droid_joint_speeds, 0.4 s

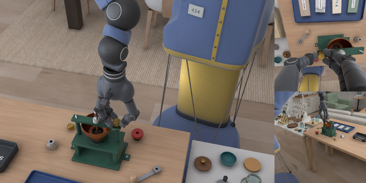R joints 136 22 -135 110 -53 31 -100, 728 -118 184, 0 0 -100, 3 -100 0, 13, tips 0 -18 176, 15 18 178, -15 18 177. Torso joints 526. Camera 1332 227 925, -68 -31 -67, -41 91 0

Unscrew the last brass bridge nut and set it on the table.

[0.10, -0.08, -0.17, 0.02, 0.20, 0.06, -1.72, 1.00, 0.000, 0.000, 0.000, 0.000, 0.000, 0.000, 0.000, 0.000, 0.000, -0.002]
